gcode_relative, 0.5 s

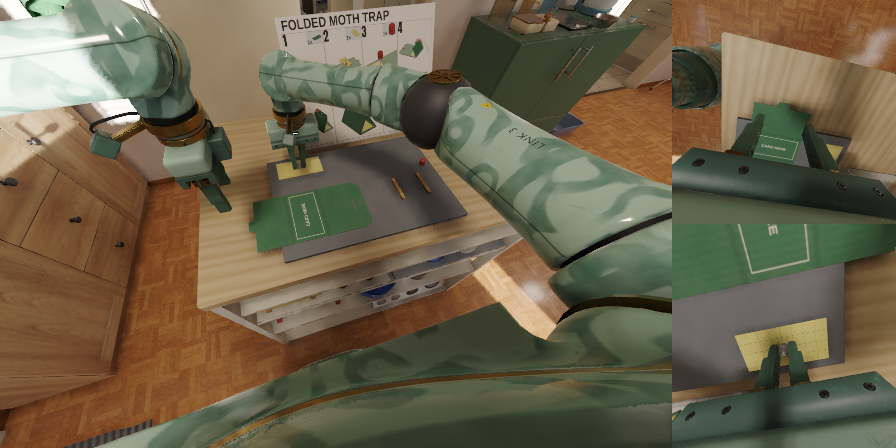R 624 -61 29, 1 0 -100, -1 100 0, 13. L 467 94 139, 1 1 -100, 100 -2 1, 54. Base. Camera 156 -20 444, 52 -16 -84, -29 -96 0

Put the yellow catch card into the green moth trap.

T1 G91 G1 X-25.8 Y2.9 Z25.8 A-0.2 B-0.3 C15.7 S9.0
